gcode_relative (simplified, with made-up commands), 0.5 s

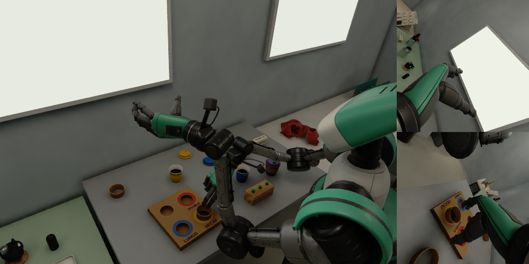R 432 59 97, 33 11 -94, -6 99 9, 87, tips 15 -4 125, 24 98 126, 6 98 125, -10 39 62, -22 40 56. L 551 200 512, 78 -62 12, -62 -78 4, 96, tips 15 12 123, 21 -106 124, 4 -106 125, -13 -107 122, -28 -104 102. Base. Camera 102 719 852, 44 -72 -54, -85 -53 3

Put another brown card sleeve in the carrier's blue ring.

T1 G91 G1 X-13.6 Y-92.0 Z-15.6 A-0.1 B0.5 C3.6 S87.5
T1 M100 (ring) 0.0 0.0 2.2
T1 M100 (little) 0.7 0.0 2.4
